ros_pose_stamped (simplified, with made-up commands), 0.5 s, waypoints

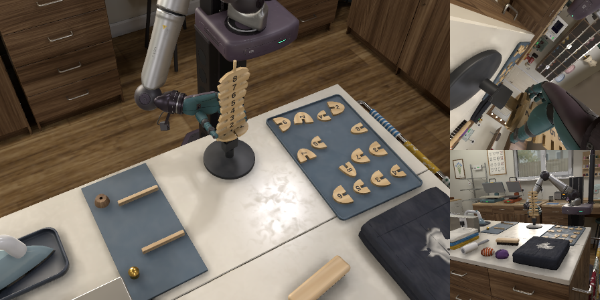R 438 -282 1013, 98 21 -4, -21 98 -7, 90, tips 14 -4 125, 21 104 125, 4 98 125, -13 96 121, -28 97 106. Base. Camera 1213 -744 1950, -57 33 -75, 49 87 1
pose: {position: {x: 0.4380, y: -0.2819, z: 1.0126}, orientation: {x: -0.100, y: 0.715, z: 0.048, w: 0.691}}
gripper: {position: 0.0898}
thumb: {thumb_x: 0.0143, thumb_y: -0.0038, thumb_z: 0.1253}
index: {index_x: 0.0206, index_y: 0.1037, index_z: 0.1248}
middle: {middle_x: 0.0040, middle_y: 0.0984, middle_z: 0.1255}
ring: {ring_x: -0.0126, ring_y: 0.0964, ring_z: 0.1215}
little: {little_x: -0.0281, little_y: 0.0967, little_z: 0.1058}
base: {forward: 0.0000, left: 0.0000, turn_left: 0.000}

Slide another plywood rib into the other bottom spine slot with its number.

pose: {position: {x: 0.4379, y: -0.2794, z: 1.0128}, orientation: {x: -0.109, y: 0.714, z: 0.058, w: 0.690}}
gripper: {position: 0.0252}
thumb: {thumb_x: 0.0166, thumb_y: 0.0388, thumb_z: 0.1244}
index: {index_x: 0.0203, index_y: 0.0738, index_z: 0.1285}
middle: {middle_x: 0.0040, middle_y: 0.0853, middle_z: 0.1255}
ring: {ring_x: -0.0126, ring_y: 0.0944, ring_z: 0.1215}
little: {little_x: -0.0281, little_y: 0.0957, little_z: 0.1068}
